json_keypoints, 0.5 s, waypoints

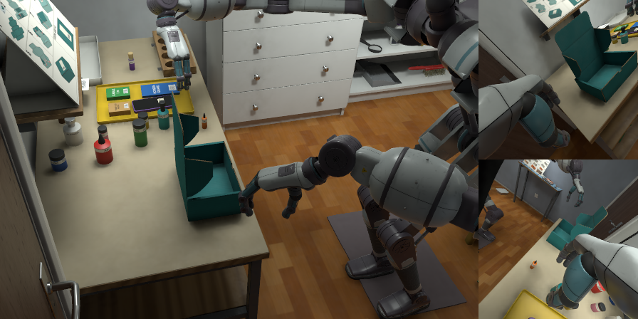R 791 -347 973, 0 0 -100, -6 100 0, 76, tips 21 10 153, 30 106 154, 6 106 154. L 686 302 980, 13 -4 -99, -93 34 -14, 70, tips 22 -13 153, 29 -103 155, 6 -103 154. Base. Camera 1005 1141 1913, -21 -73 -66, -97 25 2
{"right": {"points": [790.6, -347.2, 1092.6, 793.7, -394.7, 972.5, 788.2, -299.1, 972.7], "thumb": [21.3, 10.0, 153.2], "index": [30.0, 105.9, 154.4], "middle": [5.7, 106.3, 154.3]}, "left": {"points": [669.8, 307.1, 1098.9, 644.1, 317.3, 973.8, 727.8, 287.1, 986.4], "thumb": [21.6, -12.9, 153.0], "index": [29.5, -102.8, 154.6], "middle": [5.8, -103.4, 154.5]}, "base": [0.0, 0.0, 0.000]}

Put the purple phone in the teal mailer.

{"right": {"points": [790.1, -345.9, 1093.6, 793.3, -393.3, 973.5, 787.8, -297.9, 973.7], "thumb": [21.4, 9.5, 153.1], "index": [30.1, 106.0, 154.4], "middle": [5.7, 106.2, 154.3]}, "left": {"points": [669.2, 308.3, 1099.0, 643.6, 318.4, 973.9, 727.0, 288.4, 986.5], "thumb": [21.3, -13.2, 153.4], "index": [29.5, -102.6, 154.7], "middle": [5.8, -103.1, 154.7]}, "base": [34.4, -43.2, 0.008]}
